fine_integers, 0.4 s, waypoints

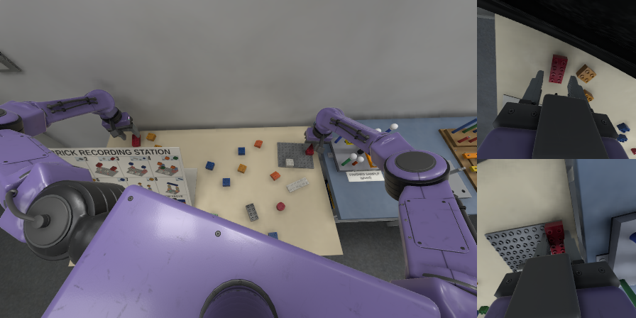R 607 -144 26, 1 0 -100, 29 -96 0, 30. L 366 640 58, 0 0 -100, 55 -84 0, 50. Base. Head 20 64. Camera 102 22 759, 41 15 -90, 34 -94 0
60678,-14423,2579,31042,4635,151,3026,36624,64018,5822,30079,8961,33,5027,0,0,0,3508,11219

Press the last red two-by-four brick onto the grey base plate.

60610,-14448,2665,31108,4647,-19,4427,36943,63949,5773,30096,8964,-25,5027,-4,0,6,3495,11215
